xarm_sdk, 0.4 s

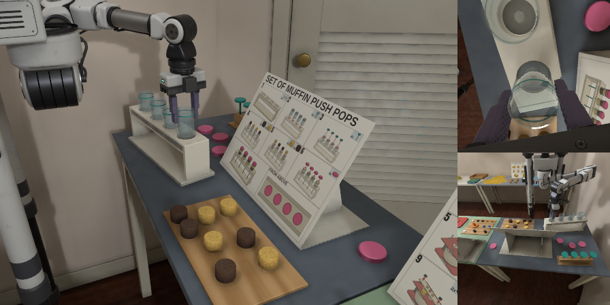R 548 60 175, 0 0 -100, 99 11 0, 49. Base. Camera 187 -840 550, 43 78 -45, 88 -48 0
arm.set_servo_cartesian([547.9, 60.0, 174.8, 179.8, 0.1, 96.2])
arm.set_gripper_position(380)
base.move(0.0, 0.0, 0.0)

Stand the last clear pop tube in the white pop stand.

arm.set_servo_cartesian([547.8, 60.1, 157.2, 179.8, 0.1, 96.2])
arm.set_gripper_position(306)
base.move(-0.1, -0.1, 0.0)
